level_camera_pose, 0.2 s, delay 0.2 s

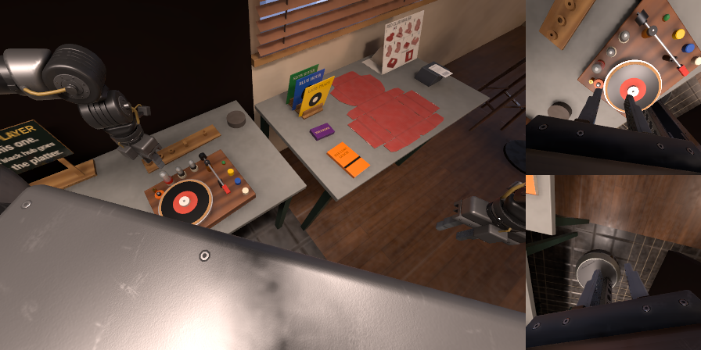R 490 501 116, -1 100 0, 85 0 -53, 38. L -342 502 331, -1 100 0, 92 1 -40, 39. Base. Camera 753, 0 87 49, 100 0 0
R622625279499600500585500447038 L414625333499600500592501460039 B500500500

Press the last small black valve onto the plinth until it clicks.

R623625279 L414625333499600500591501459039
